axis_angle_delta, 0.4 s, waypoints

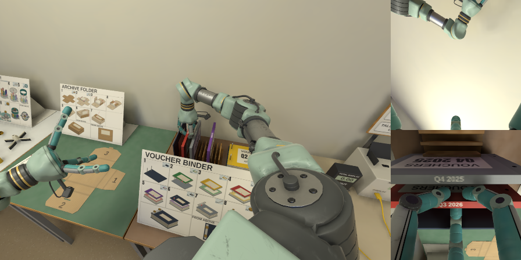R 530 -529 153, 0 0 -100, 2 100 0, 18, tips 0 -18 148, 16 10 147, -13 8 146. L 542 -147 363, -8 -100 0, 50 -4 -87, 142, tips 0 109 127, 95 -55 129, -96 -55 129. Base. Head -49 40. Camera 83 -67 724, 50 -57 -65, -75 -66 0

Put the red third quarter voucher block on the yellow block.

right position: 0.0 0.0 12.3; rotation: 0.01 -0.99 0.11 0.2; gripper: 0.3; thumb: 0.0 0.4 -0.1; index: -0.5 0.0 -0.1; middle: 0.8 -0.5 -0.5
left position: 0.0 0.0 0.0; thumb: 0.0 0.0 0.0; index: -0.1 0.0 0.0; middle: 0.0 0.0 0.0
base: 0.0 0.0 0.0
